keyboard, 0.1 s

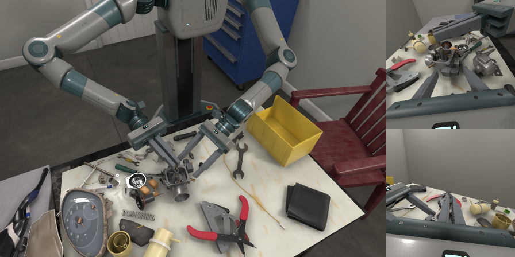R -54 676 473, 66 16 -74, -75 0 -66, 7. L -10 766 526, -68 53 -51, -60 0 80, 80. Camera 815, 0 74 68, 100 -1 0

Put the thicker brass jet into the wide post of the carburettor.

R> x7
